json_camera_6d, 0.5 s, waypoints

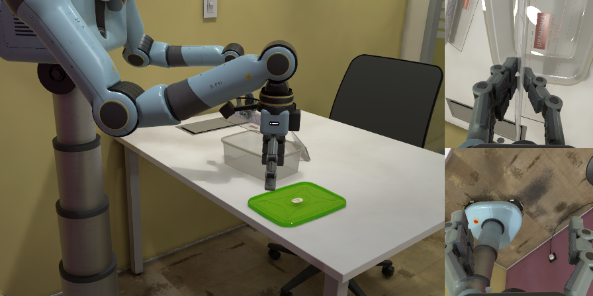R 97 57 932, -2 94 35, -14 34 -93, 104. L 91 -115 1655, 25 81 53, -74 51 -43, 4. Camera 647, 2 -94 -35
{"right": {"position": [0.097, 0.057, 0.932], "rotation": [0.990, 0.066, -0.122, -0.138, 0.342, -0.930], "gripper": 0.104}, "left": {"position": [0.091, -0.115, 1.655], "rotation": [0.621, 0.283, -0.731, -0.743, 0.509, -0.434], "gripper": 0.004}}

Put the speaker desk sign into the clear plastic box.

{"right": {"position": [0.097, 0.057, 0.932], "rotation": [0.990, 0.067, -0.122, -0.137, 0.343, -0.929], "gripper": 0.104}, "left": {"position": [0.130, -0.066, 1.615], "rotation": [0.672, 0.265, -0.692, -0.703, 0.521, -0.484], "gripper": 0.000}}
